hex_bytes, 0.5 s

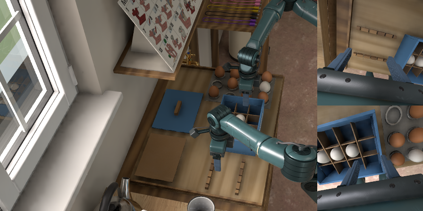R 197 1308 1257, 0 100 0, 29 0 96, 52. L 68 1289 965, 0 100 0, 28 0 96, 86. Base. Camera 1428, -8 72 69, 99 11 0

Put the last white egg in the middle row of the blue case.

645D2780F7F480C7FF855800800800800800800373800800800
